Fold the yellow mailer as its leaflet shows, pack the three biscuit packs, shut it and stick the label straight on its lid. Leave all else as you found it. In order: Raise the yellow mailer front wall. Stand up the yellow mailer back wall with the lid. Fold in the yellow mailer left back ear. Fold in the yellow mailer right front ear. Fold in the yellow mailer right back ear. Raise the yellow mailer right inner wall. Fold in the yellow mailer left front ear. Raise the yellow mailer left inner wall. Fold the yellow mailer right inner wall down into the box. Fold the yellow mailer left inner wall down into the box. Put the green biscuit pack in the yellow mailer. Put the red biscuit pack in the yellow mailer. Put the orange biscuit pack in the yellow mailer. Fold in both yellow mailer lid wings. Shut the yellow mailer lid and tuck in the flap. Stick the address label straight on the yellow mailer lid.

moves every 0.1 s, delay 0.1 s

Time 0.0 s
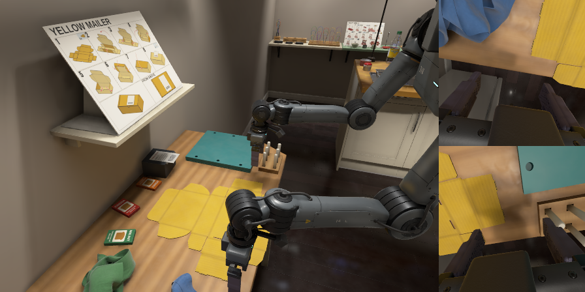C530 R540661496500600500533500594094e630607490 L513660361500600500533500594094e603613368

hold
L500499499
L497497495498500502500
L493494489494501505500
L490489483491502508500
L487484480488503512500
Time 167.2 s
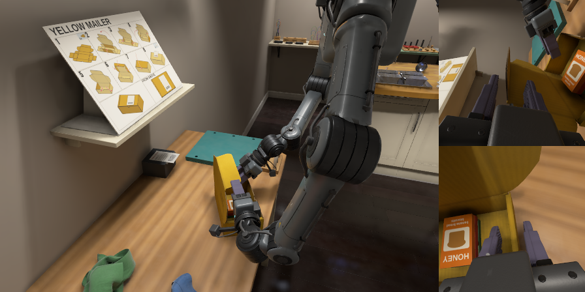C530 R515669471430571488484500599040e610595538 L513638417484500599507600501042e553560347

R505482509500476502500 L502503475496491478500
R489484514501469502500e483487560 L496502479494488473500
R482484517501467501504e470483557 L495501481493488472500
R476482518502466501500 L493500483492488472500
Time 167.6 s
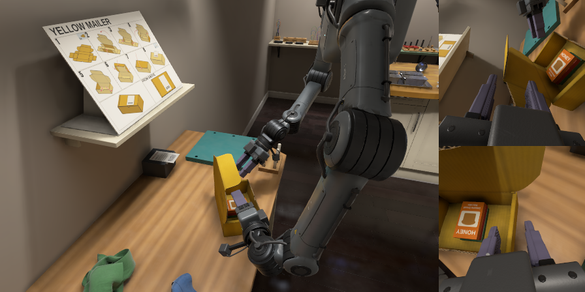C530 R517661474436570469455499590040e608592555 L513639407475512596534594498047e555552342

R474480519502466501500 L493501485492487472500
R473479517502466500500 L493503487492486472500
R475479515503467500500 L494504490492487473500
R478480511504467499500 L495505493491487473500
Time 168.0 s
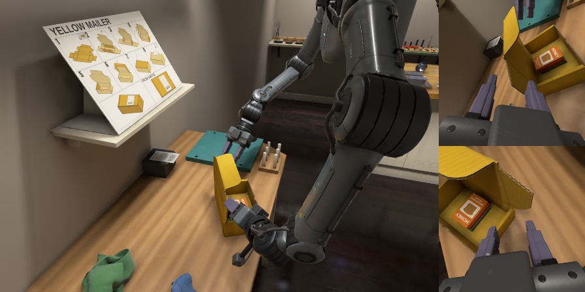C530 R505651483461571441414495551044e584581573 L510640400466539586575566499047e552534334

R481482506504467499500 L496506495491486473500
R484489501504469498500 L497506497492485474500
R488496497504472498500 L500507499492486474500
R492499497503482499500 L503508503492486474500
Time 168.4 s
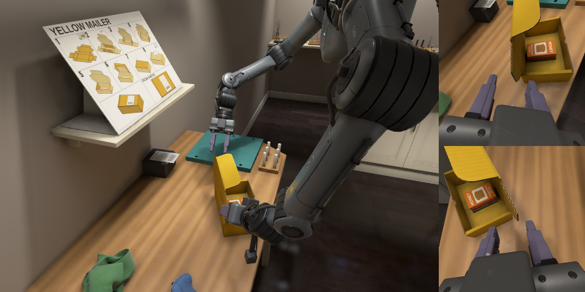C530 R498645485488574434401494511044e565573571 L508642398469560574593536510047e551526333

L504508508493486476500
R501500501500499499500 L505506507495491485500
hold
L500499500500500499500
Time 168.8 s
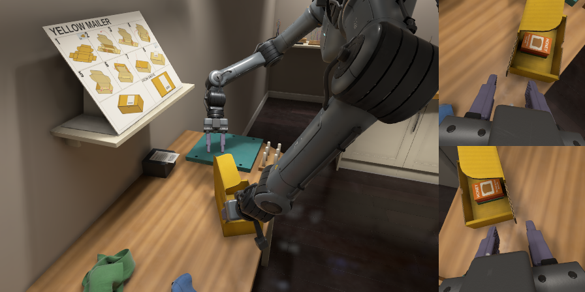C530 R496645484500576435400495494044e556569566 L510645400478576561596506527047e550524333

hold
R500501500500500500493 L500501501500500500491
R500510492500501500500 L496510508
R499521483500503501500 L491521517500499501500
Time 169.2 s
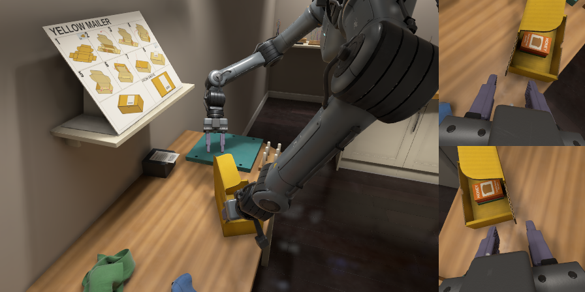C530 R496646484499576435400495495044e556569565 L510646401479576561596505527047e549526334

R499523481500503501500 L491523519500498501500
R499519484500502500500 L494519515
R500512489 L497512510500499500500
R502507495500501500463 L500506505500499500462
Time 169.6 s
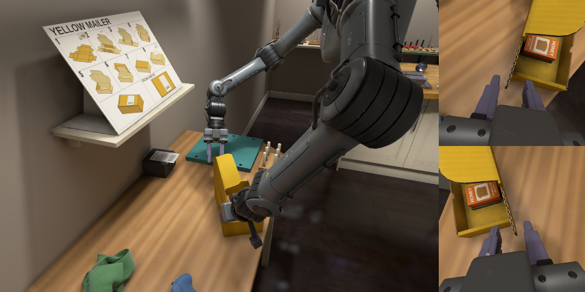C530 R496654477497576435400495498037e555572558 L507654408477576561596506528038e549535336

R502503499 L501502502
L501501501
hold
L501500500500499500500
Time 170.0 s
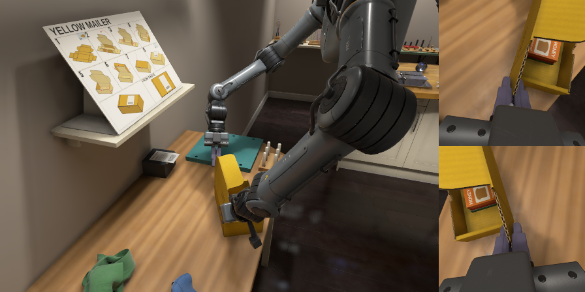C530 R497656475497576435400495499006e556573557 L507656409477576561595506529006e549537337

R503500499500510500500 L503500502500490500500
R507500498499522500500 L506501503501478500500
R512501498498528500500 L510501506502472500500
R510500497498530500500 L509501507502471501500e509513502
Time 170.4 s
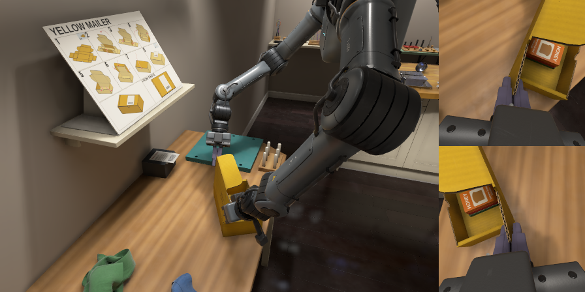C530 R498656475487575436401495514006e564577561 L508656409467575557590506544006e550538336

R508500495498530500500e542518504 L506500508502471501500
R508500494498529500500 L506500509502471500500
R508500492498529500500 L505500510502471500500
R508500492498529500500 L504500510502471501500
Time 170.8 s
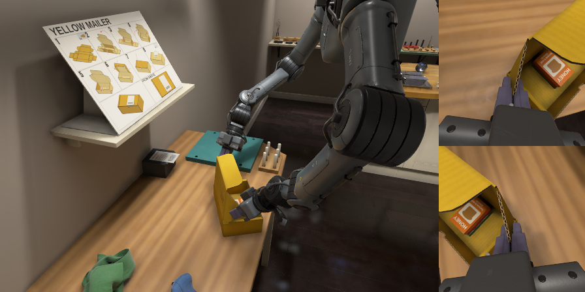C530 R501656474460574446417496556006e582585563 L511656412445574539562504579006e555545338

R507500491498529500500 L503500510502471501500
R506500491498529500500 L502500511502471501500
R505500490498529500500 L501500510502471501500
R504500490498529500500e506509462 L500500510502471501500
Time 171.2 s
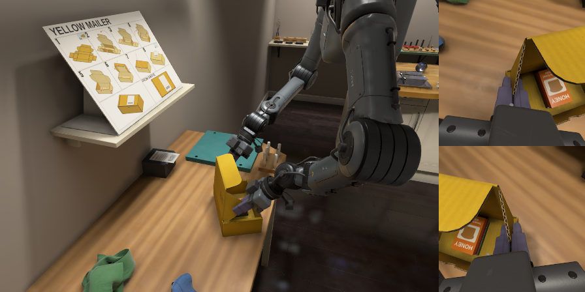C530 R504656471440573468450498587006e595591554 L513656416433573513521502598006e563560345

R503500489498529500500e499507457 L499500510501470501500
R502500490498528500500 L499500511501471501500e527542548
R504501493498519504500 L501501508501481504500e531530540
R506503497498507509500 L505504503499493509500e530516525
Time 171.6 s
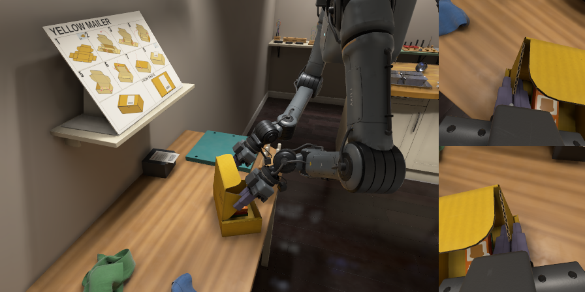C530 R506656466431572496496501600006e596594532 L513656421433572483474499596006e577581367

R508506501498501514500 L508507501498499515500e530510520
R508508502498499519500 L508508501497501519500e533509524
R509510502498497522500 L509509500495503521500e533510529
R509511503498496523500 L509511500494504523500e529510533
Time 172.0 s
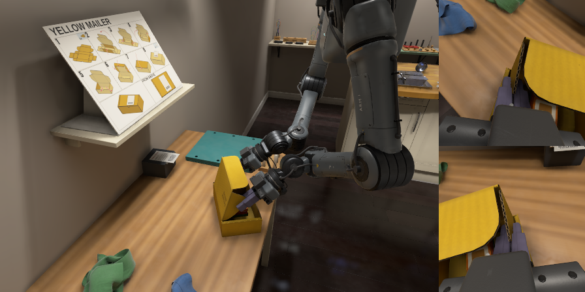C530 R509659467415553495496504600006e600595532 L516659421418553479473496596006e591586377

R507512504500493523500 L508511499493507522500e523509536
R505511504502491522500 L507511498491509520500e516508537
R503507502502493514500 L505507498493507513500e508506527
R502503500501498505500 L503502500
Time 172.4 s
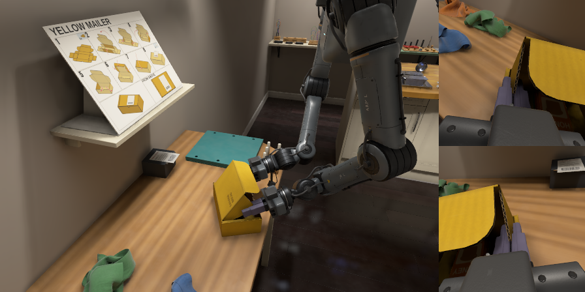C530 R512664468404525485485501599006e600595526 L519664420404525484484500599006e598589389

L500500500500500501500
hold
hold
hold
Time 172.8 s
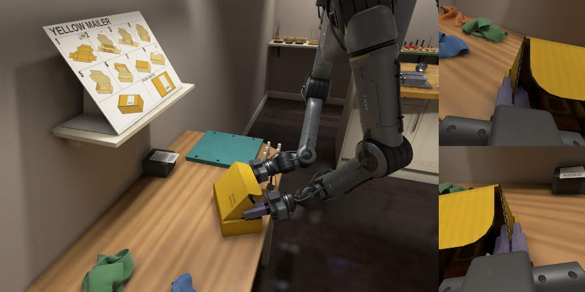C530 R512665468403521484483499599006e600594523 L520665420403521486486501599006e598589392

R500500500
L500499500500500500520
hold
L500500500
hold
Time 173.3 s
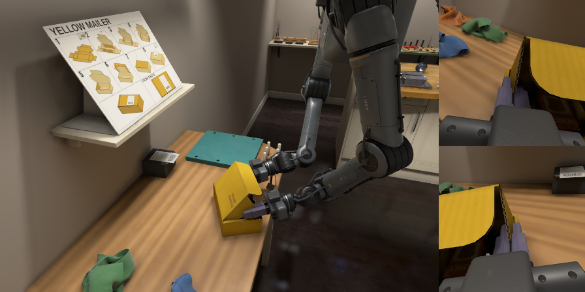C530 R512665468404521484483499599006e600594524 L520665420403521486486501599011e598589392

hold
hold
L505499501
L518496503e518495502
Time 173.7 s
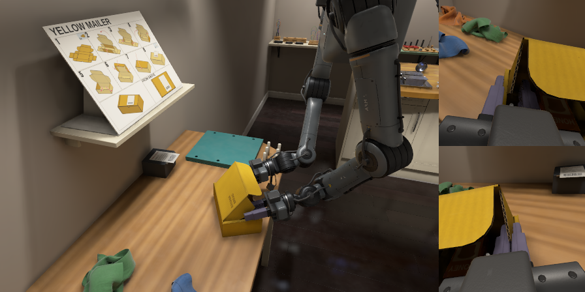C530 R512665468404521484483499599006e600594524 L520664420403521486486501599026e598589392

L530494504500500500505e530491505
L535493505e533489507
L535494505499503496500e533483495
L536495503496510486500e527474463
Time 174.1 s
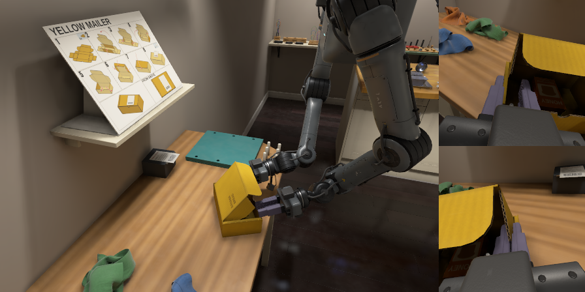C530 R512665468404521484483499599006e600595524 L533662423403522486486501599026e609586394

L539495504493517478513
L541495511492520476500
L539494519492521477507
L532490524491522478500
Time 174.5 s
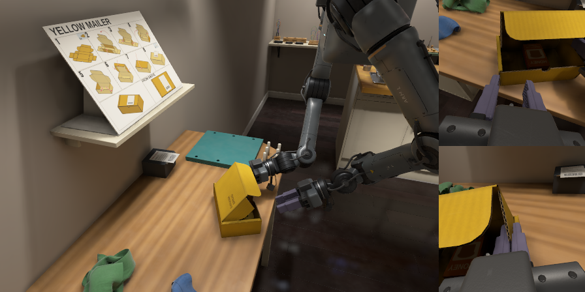C530 R512665468404521484483499599006e600595524 L552659428417555509518513597046e616570368

L522485525490524480508
L511480527489525482500
L498476526488525483508
L484472525486525485500
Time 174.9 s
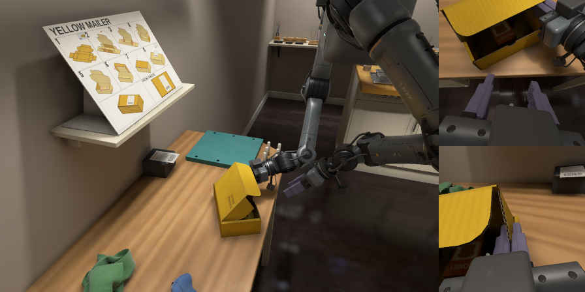C530 R512665468404521484483499599006e600595524 L558651439443579523557517580062e608564356

L473471521485525487500e471513498
L464472516483525488500e467522508
L461475510483524490500e465528517
L466483505485519492500e464528521
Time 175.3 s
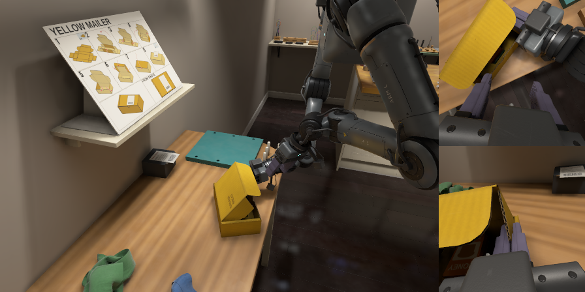C530 R512665468404521484483499599006e600595524 L544638446467593518585521548062e594573359

L470489501487515493500e448522516
L472494498487514493500e441514510
L466502489484513495500e454508509
L467507484485512497500e472505509
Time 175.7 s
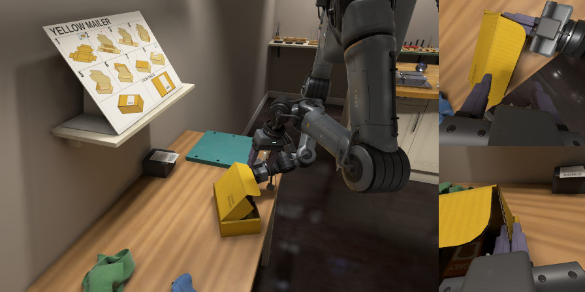C530 R512665468404521484483499599006e600595524 L532635446478597506595520526062e577579363

L481505489491507499500e487503505
L495502497
hold
hold
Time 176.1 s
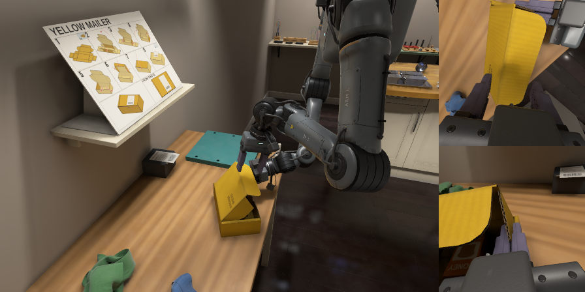C530 R512665468404521484483499599006e600595524 L525637442480598497597521515062e569581365

L494516498500502502500
L488531496500503503500
L492530497500502502500
L494522497
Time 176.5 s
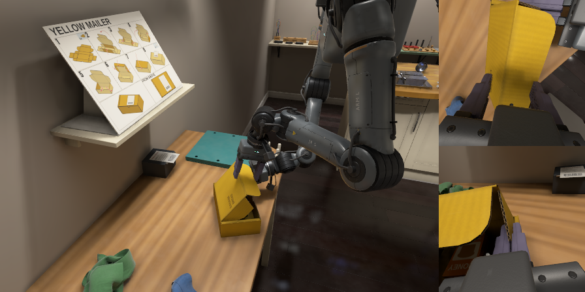C530 R512665468404521484484499599006e600595524 L522646441477597498597523512062e585586375

L493515498
L494512499
L494512499
L495513499
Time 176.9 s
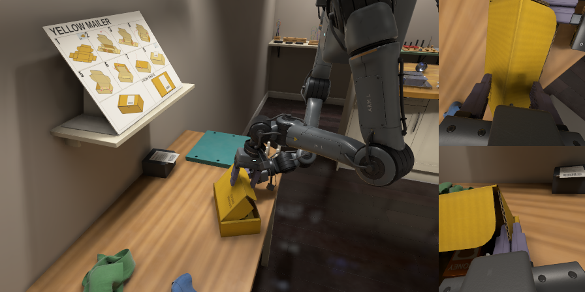C530 R512665468404521484484499599006e600595524 L519652440477597498597523512062e592587381

L497508499
hold
hold
L500500500500500501480
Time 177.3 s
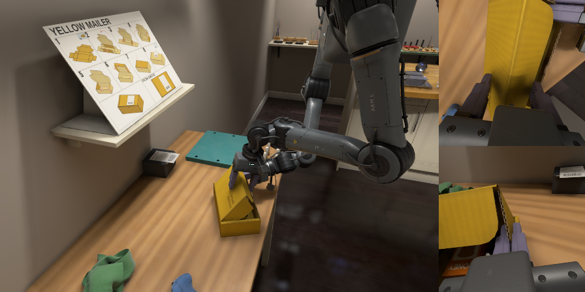C530 R512665468404521484484499599006e600595524 L518654440477597498597523512062e596588385

hold
hold
hold
hold
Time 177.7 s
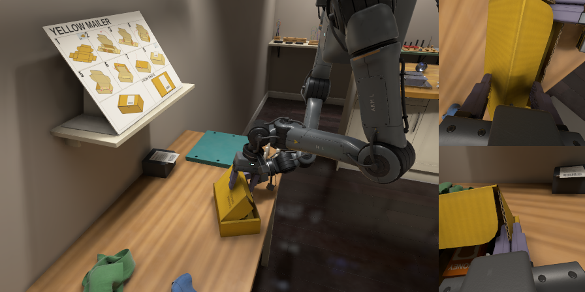C530 R512665468404521484484499599006e600595524 L518654440476597498596524512056e596588385

hold
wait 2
R500499500500500500520
hold
hold
